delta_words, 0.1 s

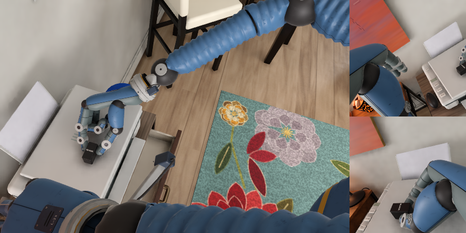R -162 804 356, -22 64 -73, -96 0 29, 7, tips 26 51 197, 29 98 199, 11 70 111, -18 65 98. L -136 588 98, 0 100 0, 96 0 -29, 154, tips 26 17 196, 37 -167 198, 7 -168 200, -22 -169 194. Camera 1701, 10 86 51, 99 -11 0

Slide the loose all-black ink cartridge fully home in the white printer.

R right 7 up 15 near 5 cw 4 close 7t503525492i504476491m500500495r500501496 L right 0
